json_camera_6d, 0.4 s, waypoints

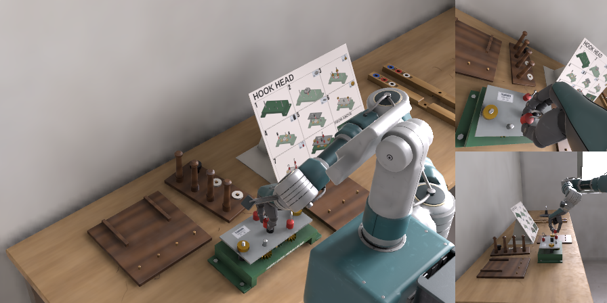R 98 169 1561, -1 76 65, -30 -62 72, 10, tips 15 32 124, 24 58 126, 6 55 125, -10 43 56, -22 42 51. Base. Camera 1300, 2 -76 -65
{"arm": {"position": [0.098, 0.169, 1.561], "rotation": [-0.955, 0.184, -0.235, -0.298, -0.622, 0.724], "gripper": 0.010, "thumb": [0.015, 0.032, 0.124], "index": [0.024, 0.058, 0.126], "middle": [0.006, 0.055, 0.125], "ring": [-0.010, 0.043, 0.056], "little": [-0.022, 0.042, 0.051]}, "base": [0.000, 0.000, 0.000]}

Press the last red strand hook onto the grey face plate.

{"arm": {"position": [0.095, 0.199, 1.582], "rotation": [-0.931, 0.225, -0.287, -0.365, -0.606, 0.707], "gripper": 0.000, "thumb": [0.017, 0.047, 0.119], "index": [0.022, 0.046, 0.122], "middle": [0.006, 0.050, 0.123], "ring": [-0.010, 0.043, 0.056], "little": [-0.022, 0.042, 0.051]}, "base": [0.000, 0.000, 0.000]}
